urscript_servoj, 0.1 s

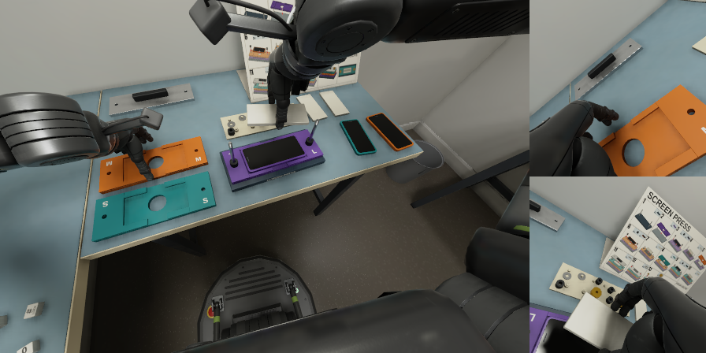R joints 139 38 -98 125 85 -88 94, 449 -107 165, 0 0 -100, 99 -13 0, 49, tips 15 11 125, 24 75 125, 7 76 125, -10 42 58, -22 41 52. L joints 119 55 -104 131 -121 82 -91, 478 199 38, 0 0 -100, -99 -17 0, 96, tips 15 12 123, 24 -105 124, 6 -105 126, -10 -40 66, -21 -39 60. Torso joints 145. Base. Camera 178 -15 401, 47 -14 -87, -20 -98 5
servoj([2.4318, 0.6584, -1.7094, 2.1831, 1.4773, -1.5383, 1.6363]) # right
rq_move(124) # right
set_thumb([0.015, 0.011, 0.125]) # right
set_index([0.024, 0.075, 0.125]) # right
set_middle([0.007, 0.076, 0.125]) # right
set_ring([-0.010, 0.042, 0.058]) # right
set_little([-0.022, 0.041, 0.052]) # right
servoj([2.0821, 0.9595, -1.8088, 2.2874, -2.1038, 1.4239, -1.5864]) # left
rq_move(0) # left
set_thumb([0.015, 0.012, 0.123]) # left
set_index([0.024, -0.105, 0.124]) # left
set_middle([0.006, -0.105, 0.126]) # left
set_ring([-0.010, -0.040, 0.066]) # left
set_little([-0.021, -0.039, 0.060]) # left
set_torso([0.145])
set_base([0.000, 0.000, 0.0000])

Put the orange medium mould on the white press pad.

servoj([2.3102, 0.7243, -1.7733, 2.2881, 1.2979, -1.3849, 1.5591]) # right
rq_move(163) # right
set_thumb([0.016, 0.020, 0.124]) # right
set_index([0.024, 0.071, 0.125]) # right
set_middle([0.007, 0.072, 0.124]) # right
set_ring([-0.010, 0.042, 0.057]) # right
set_little([-0.021, 0.041, 0.052]) # right
servoj([2.0829, 0.9559, -1.8084, 2.2886, -2.1046, 1.4297, -1.5813]) # left
set_index([0.024, -0.106, 0.124]) # left
set_base([0.000, 0.000, -0.0002])
